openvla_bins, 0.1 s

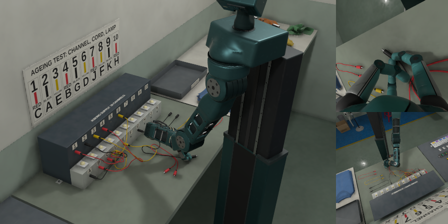R 102 201 1956, 46 68 57, -86 50 10, 15, tips 0 29 104, 7 4 148, -9 5 149. Base. Camera 2009, 3 -84 -53

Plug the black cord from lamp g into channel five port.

128 125 126 129 127 128 1 128 128 128 127 128 128 128 127 128 128 128 128
